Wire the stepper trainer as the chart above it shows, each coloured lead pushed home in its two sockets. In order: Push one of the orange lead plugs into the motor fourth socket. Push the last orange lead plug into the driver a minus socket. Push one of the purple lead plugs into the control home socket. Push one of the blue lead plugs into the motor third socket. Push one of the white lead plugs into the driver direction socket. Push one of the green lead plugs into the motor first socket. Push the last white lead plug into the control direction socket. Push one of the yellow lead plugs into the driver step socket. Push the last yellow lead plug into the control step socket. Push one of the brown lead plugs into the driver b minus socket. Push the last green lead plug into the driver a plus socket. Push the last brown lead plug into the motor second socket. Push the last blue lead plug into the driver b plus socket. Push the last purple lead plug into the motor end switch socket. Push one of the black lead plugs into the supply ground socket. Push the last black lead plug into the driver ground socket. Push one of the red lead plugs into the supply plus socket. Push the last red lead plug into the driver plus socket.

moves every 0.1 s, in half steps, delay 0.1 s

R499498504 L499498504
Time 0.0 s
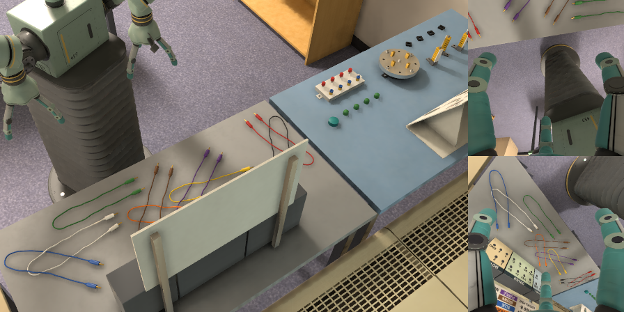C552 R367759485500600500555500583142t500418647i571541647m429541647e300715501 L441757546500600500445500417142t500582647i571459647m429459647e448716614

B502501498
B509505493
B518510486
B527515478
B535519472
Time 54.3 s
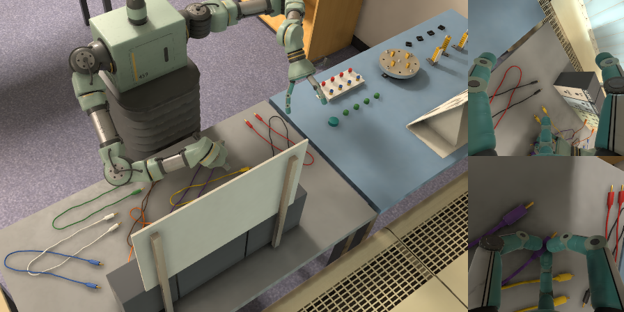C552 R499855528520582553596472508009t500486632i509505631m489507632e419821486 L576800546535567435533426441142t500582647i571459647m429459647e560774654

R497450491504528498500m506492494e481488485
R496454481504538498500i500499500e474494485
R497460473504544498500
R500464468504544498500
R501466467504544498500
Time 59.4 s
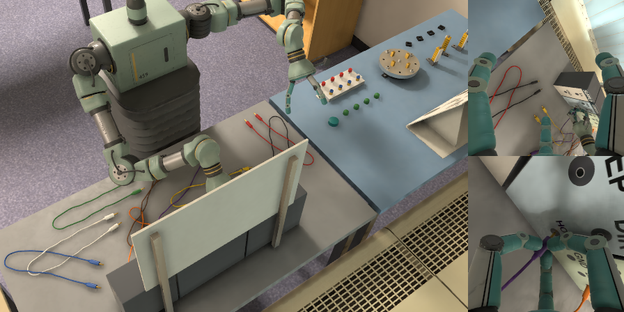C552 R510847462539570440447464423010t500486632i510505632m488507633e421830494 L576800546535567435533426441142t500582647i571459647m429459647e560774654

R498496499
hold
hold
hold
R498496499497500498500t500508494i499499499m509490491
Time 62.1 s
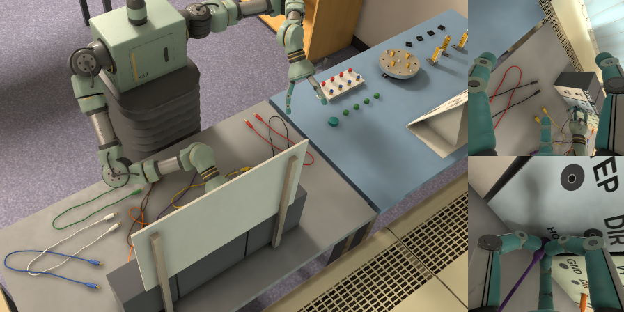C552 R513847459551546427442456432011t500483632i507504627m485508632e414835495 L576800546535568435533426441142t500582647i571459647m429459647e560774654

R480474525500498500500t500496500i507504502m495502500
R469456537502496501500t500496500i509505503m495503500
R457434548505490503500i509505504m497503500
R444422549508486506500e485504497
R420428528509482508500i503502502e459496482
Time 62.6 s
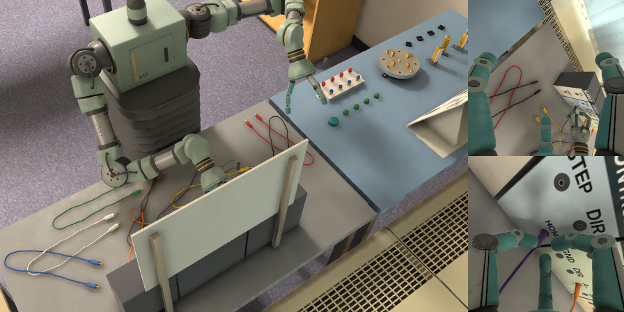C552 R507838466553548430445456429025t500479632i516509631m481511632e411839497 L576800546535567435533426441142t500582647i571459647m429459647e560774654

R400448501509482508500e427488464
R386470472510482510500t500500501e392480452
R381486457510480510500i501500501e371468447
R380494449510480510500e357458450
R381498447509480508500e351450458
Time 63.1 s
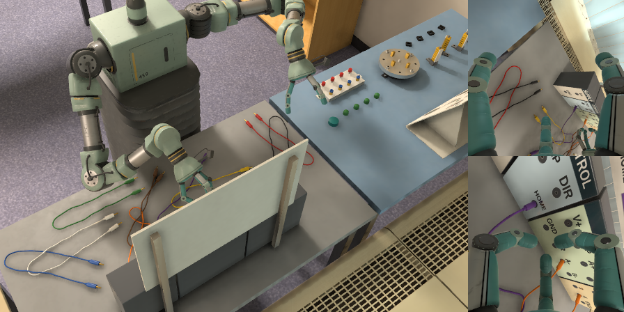C552 R485830464559556442459459419027t500478633i518511632m481511632e388834488 L575800546535567435533426441142t500582647i571459647m429459647e560774654

R383498448509480508500
R383498448508480510500
R383498448509480511500
R383498448509480511500
R383500448508480510500
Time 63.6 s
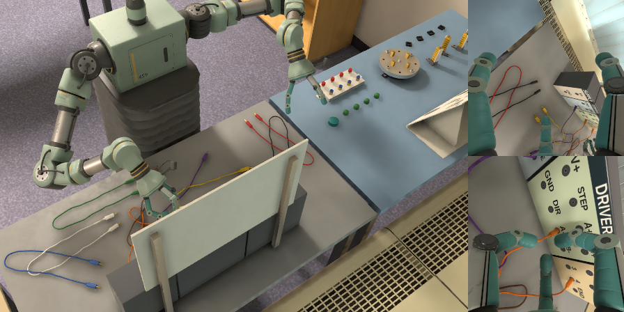C552 R459831453562564455476462411027t500478633i519510633m481511632e355820484 L575800546535567435533426441142t500582647i571459647m429459647e560774654

R383498448508480510500
R383498448506482512500
R384496447506482512500
R385498448505480511500
R384498449505480511500e442442523
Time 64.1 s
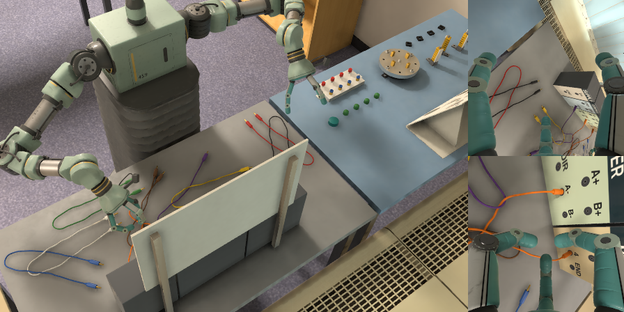C552 R433831441562572468492465406027t500478633i519510633m481511632e332802488 L575800546535567435533426441142t500582647i571459647m429459647e560774654

R384502449505480511500
R386508450504480512500
R397532456504480512500
R414554463504480512500
R444578476504482512500
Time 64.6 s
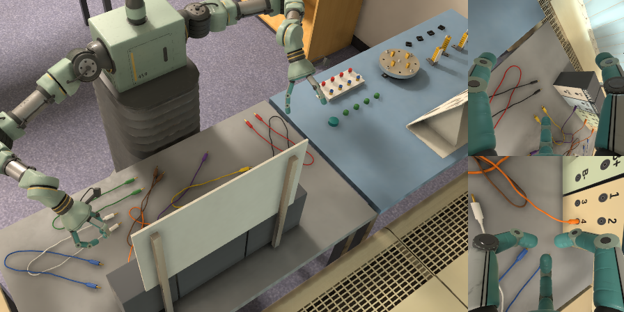C552 R411833431560577479508468405027t500478633i519510633m481511632e325794492 L575800546535567435533426441142t500582647i571459647m429459647e560774654

R474586489502484511500
R493580500502488508500
R498562503
R498534503501498503500
R499514502
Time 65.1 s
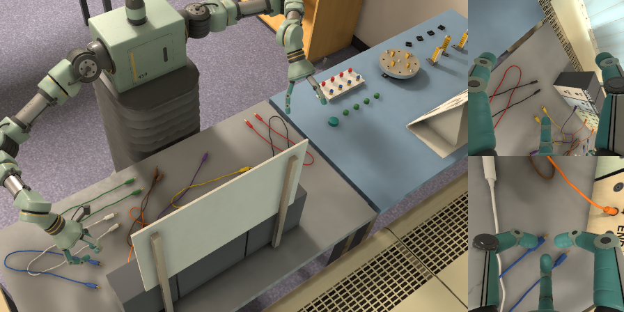C552 R403851427556582488521472406027t500478633i519510633m481511632e328801492 L575800546535567435533426441142t500582647i571459647m429459647e560774654

hold
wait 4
R501496503
hold
R501496503
hold
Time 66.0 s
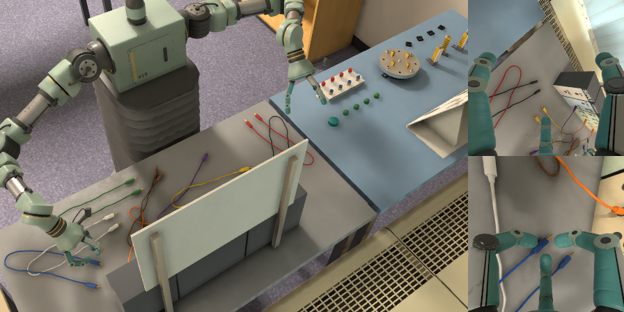C552 R403853427556582488521472406027t500478633i519510633m481511632e329802492 L575800546535567435533426441142t500582647i571459647m429459647e560774654

hold
R500506493500502500500
R500516483500504500500
R501528481498504499500
R499534487498504499500
R497532493
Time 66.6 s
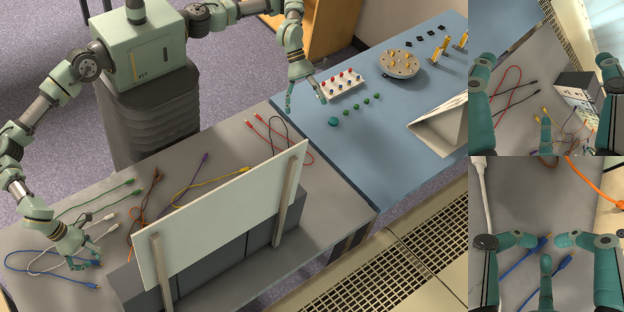C552 R404856425556582486519471406027t500478633i519510633m481511632e331805491 L575800546535567435533426441142t500582647i571459647m429459647e560774654

R498524499
R499512502
hold
Rt500504500i496498500m503498500
Rt500505500m504498500
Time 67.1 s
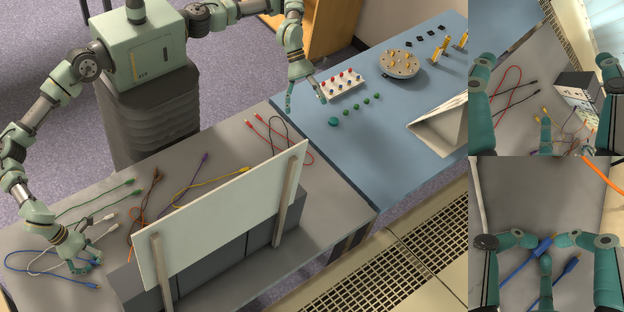C552 R404860424556582486518471406025t500480632i518510633m481511632e332807491 L575800546535567435533426441142t500582647i571459647m429459647e560774654

Ri495498500
Rt500504500i495497499m504498500
Ri495497500m504498501
Rt500503500i496497500m504497500
Rt500504500i497498500m504497500
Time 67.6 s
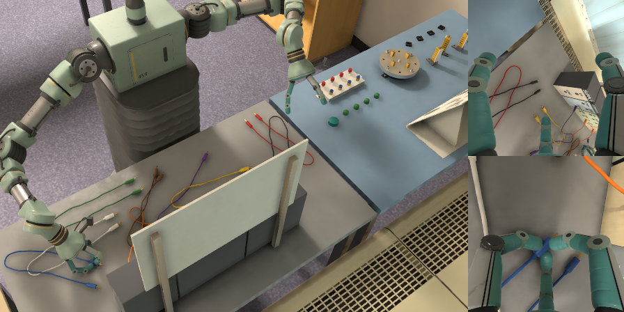C552 R404861424556582486518471406013t500486632i512507633m487508633e332808491 L575800546535567435533426441142t500582647i571459647m429459647e560774654

Rt500501499i497499498m502498498
Rt500502497i496498496m504497496
Ri496498497
R499498502
R499492502t500503498
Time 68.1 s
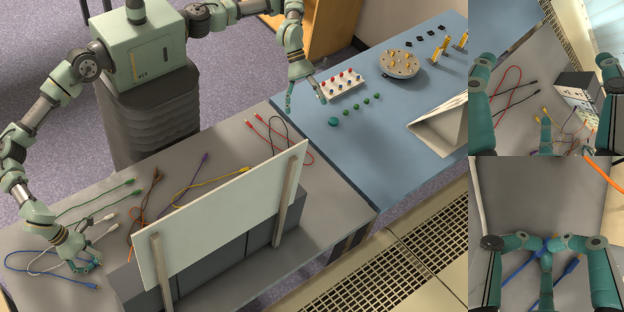C552 R404861424556582486518471406010t500486632i509505630m488508632e332808491 L575800546535567435533426441142t500582647i571459647m429459647e560774654

R499486502t500504498m505496496
R499478502
R499472502i499499500
R501478503t500504497m505495496
R501486503i500499501
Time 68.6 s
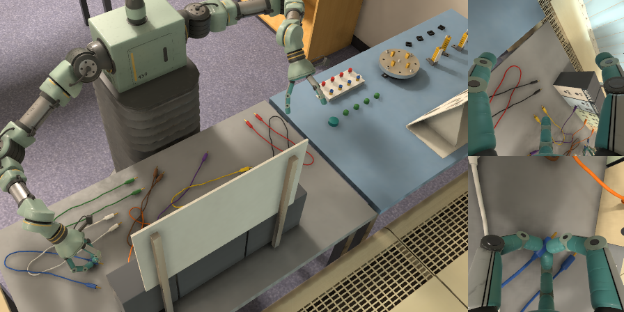C552 R404857424556582486518471406009t500486632i508505630m488508632e331806491 L575800546535567435533426441142t500582647i571459647m429459647e560774654

hold
hold
hold
hold
R499478502500502500500m503494496
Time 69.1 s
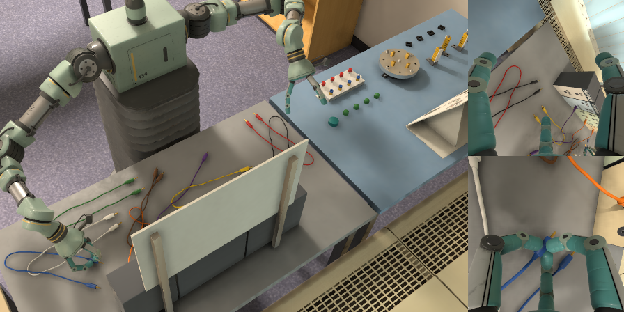C552 R404857424556582486518471406009t500486632i508504631m489508632e331805491 L575800546535567435533426441142t500582647i571459647m429459647e560774654

R501456503498506499500t500506496i498499499m505493495
R516432501498518496500
R535420502497530493500
R557420505497536491500e504488491
R572428508495540489500m505492494
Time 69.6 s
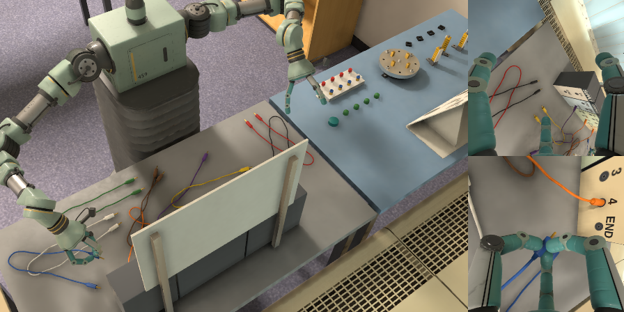C552 R407845424555580478506470405009t500486632i508504631m488508632e329801491 L575800546535567435533426441142t500582647i571459647m429459647e560774654

R584444519495540489500
R590460531495540489500
R594480540494540491500t500507495i499499500
R596496540492542490500
R591518519492542490500
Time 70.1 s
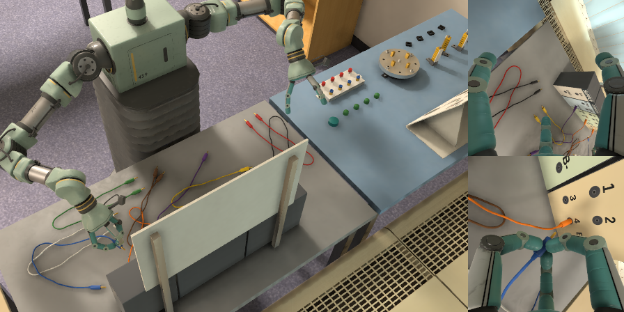C552 R429836429550575456472466410009t500486632i508504631m488508632e337806486 L575800546535567435533426441142t500582647i571459647m429459647e560774654

R581538495492542490500i500500501
R564550471493536493500
R549552461492528494500t500507494m506491493
R534538458495518497500t500508493i498499499m507490492
R524524465t500509493i497498498m508489491
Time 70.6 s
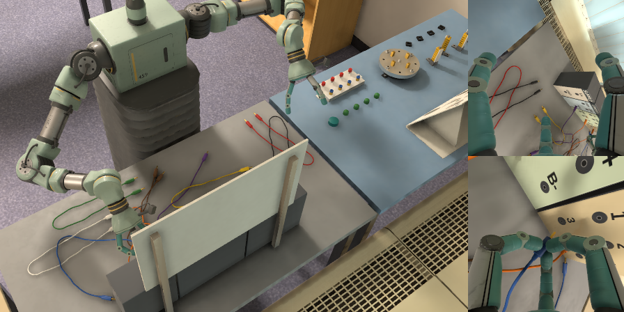C552 R442845424541570441449464422009t500486632i508504631m488508632e353819484 L576800546535567435533426441142t500582647i571459647m429459647e560774654

R513506477m509489491
Rt500507495i501500501m506491493
R499498497
hold
hold
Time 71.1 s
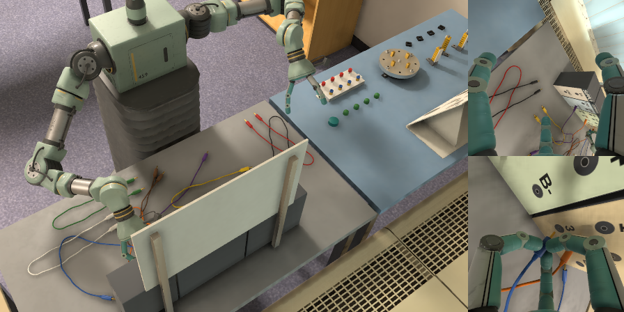C552 R445847420540569440447464423009t500486632i508504631m488508632e359822484 L575800546535567435533426441142t500582647i571459647m429459647e560774654

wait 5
R497498501
R498496496
R499496494
R502496494
R501498496
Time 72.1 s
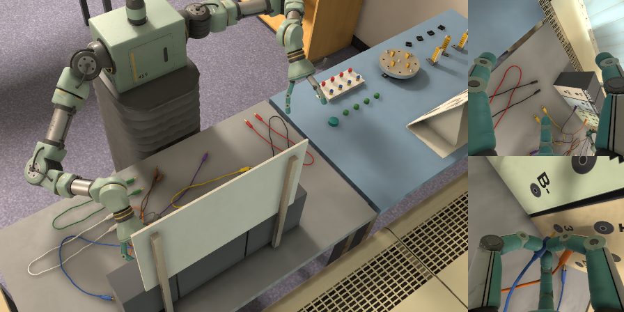C552 R445847419540569440447464423009t500486632i509504631m488508632e359822484 L575800546535567435533426441142t500582647i571459647m429459647e560774654

R502498494
R502496494
R503496495t500506497i494497496m508495495
R503498495
R503498495
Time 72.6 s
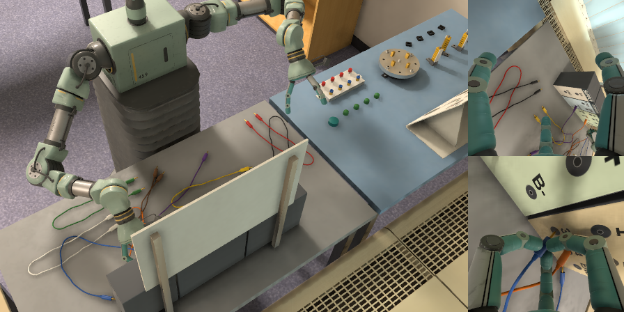C552 R446847418540569440447464423008t500486632i507503630m488508632e360822483 L575800546535567435533426441142t500582647i571459647m429459647e560774654

R502498497498502499500
hold
Rt500507496i496498498m508493494
hold
hold
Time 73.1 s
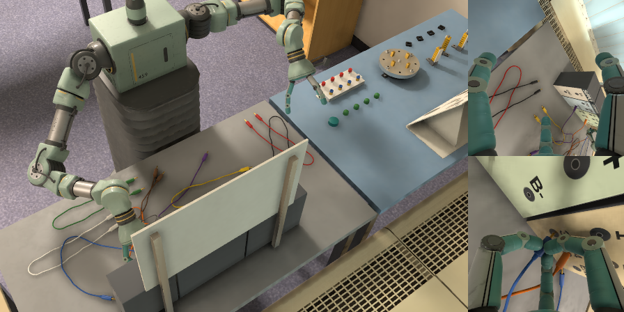C552 R447847417540569439447464424006t500486633i505503628m488509633e361822483 L575800546535567435533426441142t500582647i571459647m429459647e560774654

R501496498497500498500
R502496497493502495500i498499500
R503496495487502491500m508494494
R503496495482500488500t500507496
R503496495479500485500t500506496
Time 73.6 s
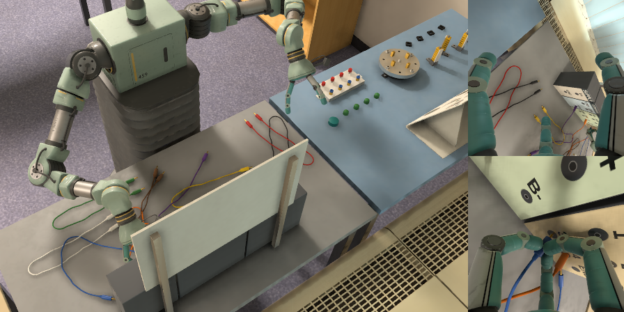C552 R447847416543563435444461426006t500486633i504502628m488509633e360824485 L575800546535567435533426441142t500582647i571459647m429459647e560774654

R502496497480500486500
R502496497485500490500t500507496
Ri497499499m509493494
Rt500508495i496498498m510492493
hold
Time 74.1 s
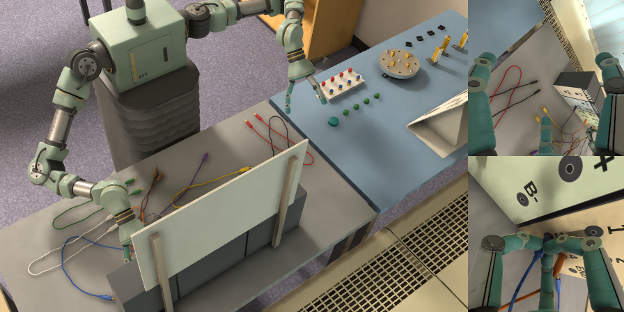C552 R448846416546554429442458430006t500487633i504502629m488509634e358828488 L575800546535567435533426441142t500582647i571459647m429459647e560774653

Rm510492492
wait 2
R497498501t500507496i498499499m509493493
R496498502t500502497i503502501m504496496
Rt500497499i510506503m498499498
R495498504i509506504m498499499
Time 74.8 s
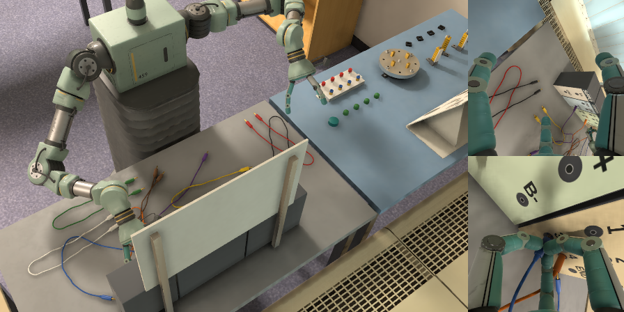C552 R448846416547553429442458430007t500486633i505503629m489509633e358828488 L575800546535567435533426441142t500582647i571459647m429459647e560774654

R490496510t500494501i510506503m493502500
R489498516t500495500m493502500
R490498515t500497500m494502500
Rm496502500
hold
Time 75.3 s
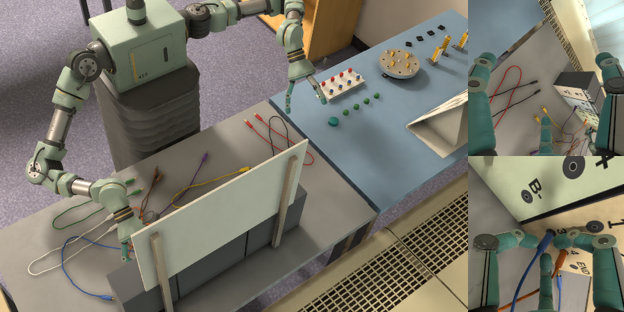C552 R446846418547553429442458430024t500480633i517510633m482510632e356828489 L575800546535567435533426441142t500582647i571459647m429459647e560774654

Rm498501501
Rm499500501
R497498501
R498502499495500497500m500499501
R501506496490500493500
R502510494488500492500m501499500
R502510494488498492500
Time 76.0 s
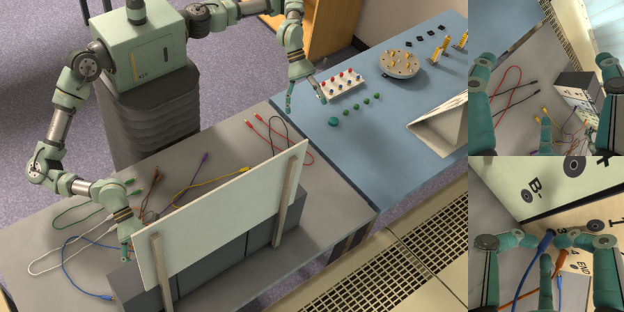C552 R446847417548550428441457432025t500480633i517510633m481510633e356830491 L575800546535567435533426441142t500582647i571459647m429459647e560774654

R501508496m501500500
Rm502500500
R500500500498500499500
R499498502
hold
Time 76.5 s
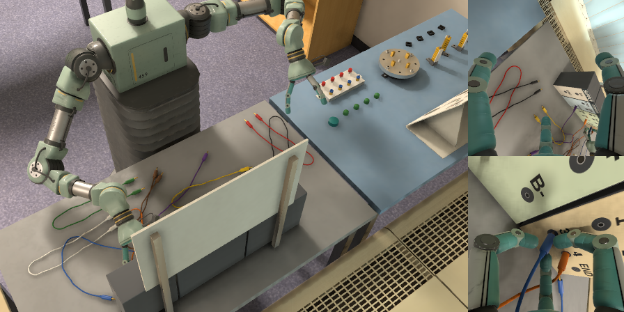C552 R447849417549546426440456433024t500480633i517510633m483510633e356832493 L575800546535567435533426441142t500582647i571459647m429459647e560774654

Rt500504500i496498500m504498500
Rt500505500i496497500m505497500
Rt500505500i496497500m505497500
Rt500504500i495497500m505497500
Rt500504500i500500499m505498500
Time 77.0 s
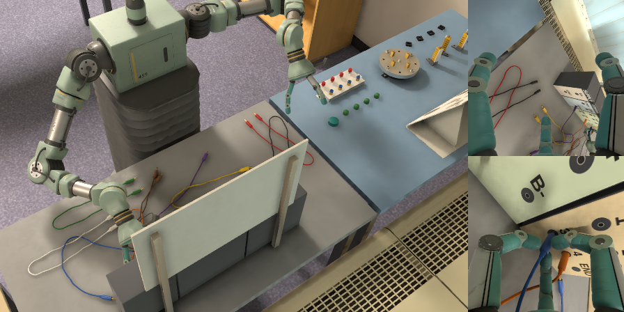C552 R447848417549545426440456433015t500484633i514508633m487507633e356832493 L575800546535567435533426441142t500582647i571459647m429459647e560774654

Rt500501499i496498498m504498498
Rt500506496i490494493m510495493
Rt500509494i486492491m513493490
Rt500509494i486492490m513493489
Rt500510494i485491489m514492489
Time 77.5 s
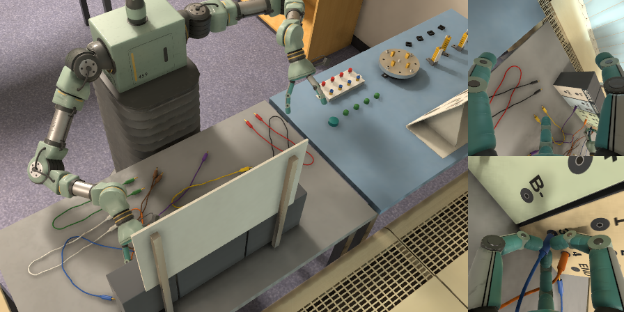C552 R447848417549545426440456433011t500487632i513507633m490506633e356832493 L575800546535567435533426441142t500582647i571459647m429459647e560774654

Rt500510493i483490488m515491488
Rt500511493i483490487m515491487
hold
hold
R498502499
R501502496
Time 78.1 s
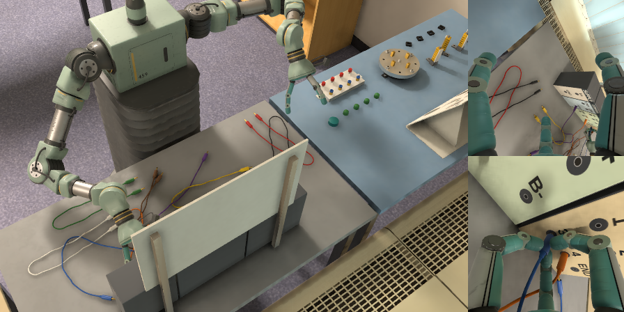C552 R447848417550545426440456433010t500487632i513507633m490506633e356832493 L575800546535567435533426441142t500582647i571459647m429459647e560774654

R502502494t500510493i484491488m514491488
R505502493
R506502492
R505502489
R506502487t500511493i483490487m516491487
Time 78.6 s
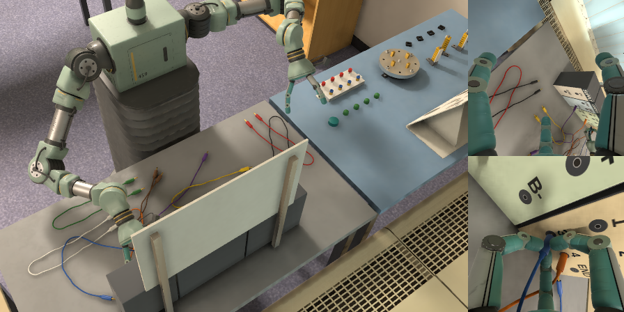C552 R447848416550545426440456433009t500488631i512507632m490506632e357832492 L575800547535567435533426441142t500582647i571459647m429459647e560774653

R506502487
hold
R503502492
hold
hold
R499500497t500509494i485491489m514492489
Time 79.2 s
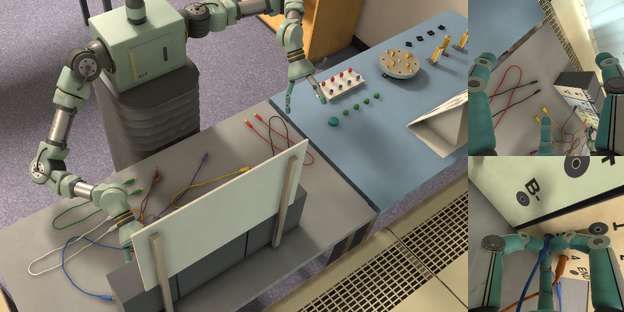C552 R448848415550545426440456433009t500487631i512507632m489505632e358832492 L575800546535567435533426441142t500582647i571459647m429459647e560774653

R496498502t500503498i492495495m507497495
R495498504t500497500i501500499m498502499
R494496505t500495501i504502500m495504500
R493494507t500495502i505502501m494504501
R488490514t500495501i505503501m493504501
R478480528t500496500i504502501m492504501
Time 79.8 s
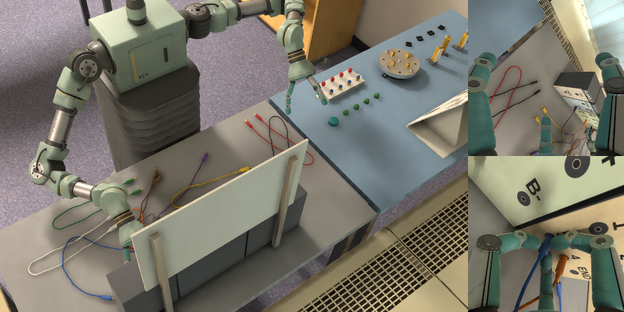C552 R448848416550545426440456433018t500483632i515509632m486509632e357831492 L576800546535568435533426441142t500582647i571459647m429459647e560774654

R468470543500498500500
R465464544503486502500
R468466539507470505500m500499500
R471466531508460506500m502499500
R471468531509458508500m503499500
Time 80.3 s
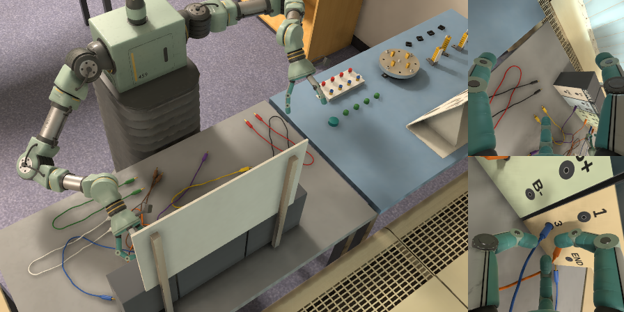C552 R442842423554547431446456428029t500479632i519510633m479512633e346826493 L575800546535567435533426441142t500582647i571459647m429459647e560774654

R471470531509458508500
R470476533509456508500
R467482533508456510500
R465486534506456509500
R463490533506458509500
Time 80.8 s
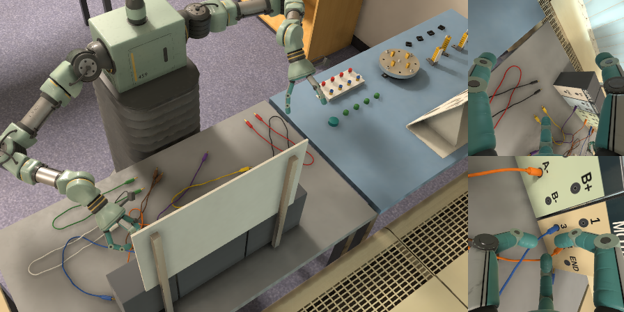C552 R436837431570555455476459412027t500478632i519510633m481511633e332804489 L575800546535567435533426441142t500582647i571459647m429459647e560774654

R463494533505458511500
R466498532505458511500
R467498533504456512500
R466500535502456511500
R466500535502456511500
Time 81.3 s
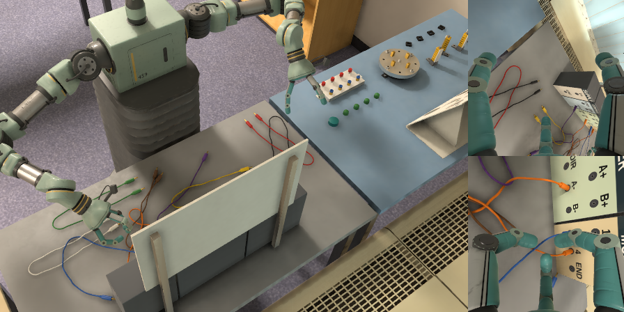C552 R428837439575564483512462408027t500478632i519510633m482511633e326793490 L575800546535567435533426441142t500582647i571459647m429459647e560774654

R466504535502456511500
R467502533502456511500
R469502534499456512500
R469504534499456512500
R469506534498456511500
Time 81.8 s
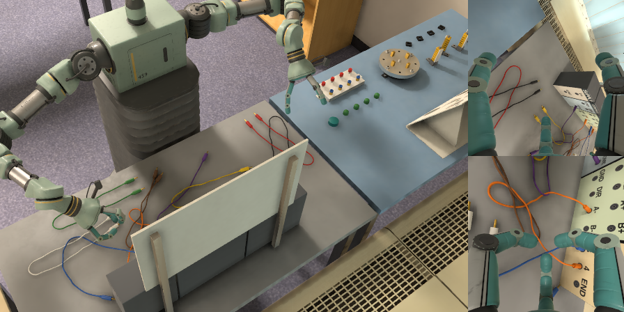C552 R421838447572570506541464416027t500478632i519510633m482511633e326792490 L575800546535567435533426441142t500582647i571459647m429459647e560774654

R467508533498458511500
R467510533496458512500
R468514532496458512500
R472520530495458511500
R475526526495458511500
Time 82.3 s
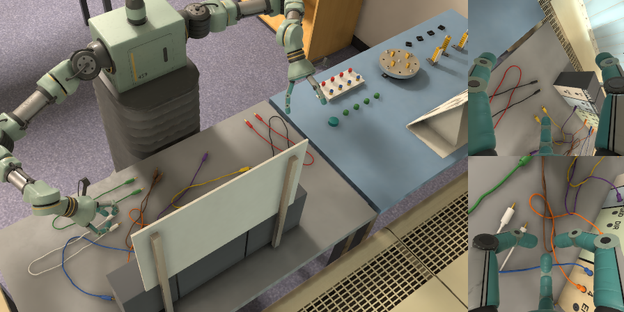C552 R414841454560576526569467436027t500478632i519510633m482511633e328793489 L575800546535567435533426441142t500582647i571459647m429459647e560774654

R484534520493456510500
R491540513493458510500
R495544507494470508500
R498544503497482505500
R499530502
